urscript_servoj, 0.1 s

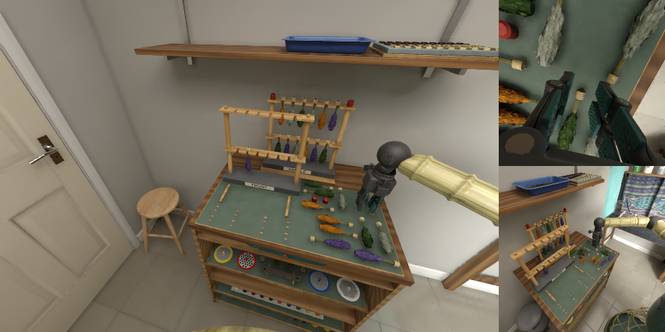R joints 80 58 101 106 85 93 50, 725 -311 83, 1 1 -100, -4 -100 -1, 32. Torso joints 644. Camera 135 17 647, 78 17 -60, 21 -98 0
servoj([1.3972, 1.0105, 1.7599, 1.8565, 1.4907, 1.6231, 0.8755])
rq_move(182)
set_torso([0.644])

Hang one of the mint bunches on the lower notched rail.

servoj([1.3862, 1.0108, 1.7686, 1.8508, 1.4894, 1.6339, 0.8700])
set_torso([0.646])
